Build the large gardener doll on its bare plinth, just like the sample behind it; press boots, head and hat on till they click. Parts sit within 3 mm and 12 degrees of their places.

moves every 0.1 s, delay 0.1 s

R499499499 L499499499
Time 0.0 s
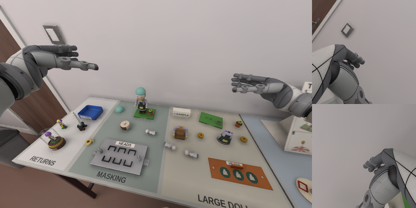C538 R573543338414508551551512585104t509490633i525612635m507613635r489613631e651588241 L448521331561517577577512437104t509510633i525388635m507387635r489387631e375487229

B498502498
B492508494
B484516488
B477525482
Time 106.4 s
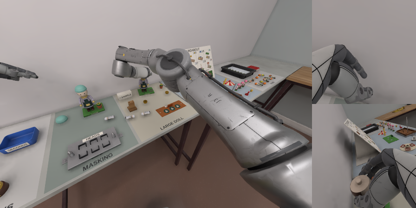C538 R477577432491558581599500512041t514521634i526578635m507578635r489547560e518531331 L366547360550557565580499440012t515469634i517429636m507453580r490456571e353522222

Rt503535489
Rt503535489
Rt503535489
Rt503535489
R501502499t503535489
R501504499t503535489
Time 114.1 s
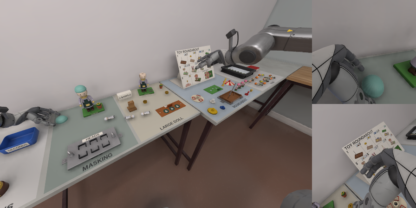C538 R558547397428558537546500589063t512511633i526590635m506591635r489543571e637510287 L361609354566571526541495409047t512492634i516406636m507453580r490456571e349537238

L510503502
L506501501
L503500500
hold
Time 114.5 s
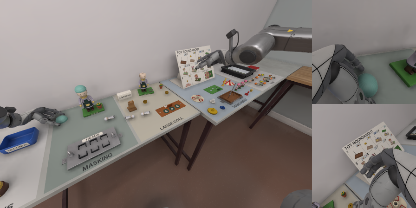C538 R558547397428558537546500589063t512511633i526590635m506591635r489543571e637510287 L365611356566571526541495409047t512492634i516406636m507453580r490456571e349537240

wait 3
L500499499
L499500499
hold
hold
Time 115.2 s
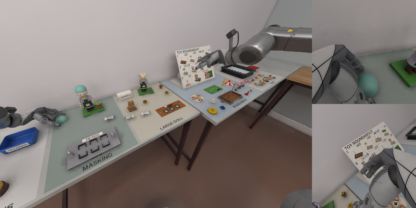C538 R558547397428558537546500589063t512511633i526590635m506591635r489543571e637510287 L364611356566571526541495409047t512492634i516406636m507453580r490456571e349537240

hold
Li500502500
Lt501498500i500503500
hold
Li499504500
Lt500498500
Li499504500
Li500504500
Lt500499500
Li500504500
Lt500499500i500505500
Lt500499500
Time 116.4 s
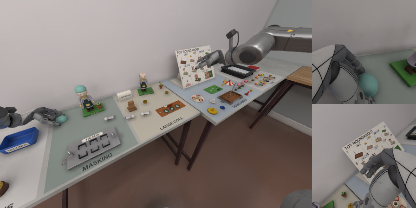C538 R558547397428558537546500589063t512511633i526590635m506591635r489543571e637510287 L364611356566571526541495409040t512489634i516413636m507453580r490456571e349537240

Lt500498500i500505500
Li500506500
Li500506500
Lt501498500i500507500
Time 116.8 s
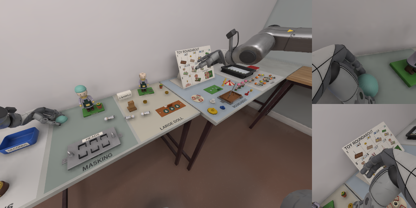C538 R558547397428558537546500589063t512511633i526590635m506591635r489543571e637510287 L364611356566571526541495409036t512488634i516418636m507453580r490456571e349537240

Li500505499
Lt501491499i501510498m500500497r500500498
Lt501484498i502516496r500500497
Lt501482498i502516496m500500496r500500497
